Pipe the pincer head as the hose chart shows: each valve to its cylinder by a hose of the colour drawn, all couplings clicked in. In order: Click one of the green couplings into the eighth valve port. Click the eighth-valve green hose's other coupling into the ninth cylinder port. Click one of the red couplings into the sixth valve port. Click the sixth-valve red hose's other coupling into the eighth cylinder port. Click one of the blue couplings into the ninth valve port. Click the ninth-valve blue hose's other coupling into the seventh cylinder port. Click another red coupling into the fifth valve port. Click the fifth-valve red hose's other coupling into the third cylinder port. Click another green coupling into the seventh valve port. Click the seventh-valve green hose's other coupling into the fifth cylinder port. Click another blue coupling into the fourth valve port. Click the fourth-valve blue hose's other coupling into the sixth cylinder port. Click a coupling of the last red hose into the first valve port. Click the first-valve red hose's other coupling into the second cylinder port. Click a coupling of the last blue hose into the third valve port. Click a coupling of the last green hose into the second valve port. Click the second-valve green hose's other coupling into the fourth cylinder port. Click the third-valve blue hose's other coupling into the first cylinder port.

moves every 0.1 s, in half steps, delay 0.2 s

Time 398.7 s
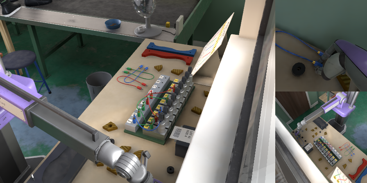C538 R514738395515598512586493450000t515534622i517557621m507532577r491529570l484530560e460688413

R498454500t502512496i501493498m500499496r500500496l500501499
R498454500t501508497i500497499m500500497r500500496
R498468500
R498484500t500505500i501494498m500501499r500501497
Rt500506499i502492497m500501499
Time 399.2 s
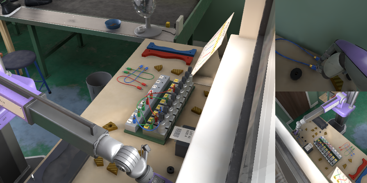C538 R515728395515598511586493450000t516541619i517554620m507532572r492528566l483531557e460680413

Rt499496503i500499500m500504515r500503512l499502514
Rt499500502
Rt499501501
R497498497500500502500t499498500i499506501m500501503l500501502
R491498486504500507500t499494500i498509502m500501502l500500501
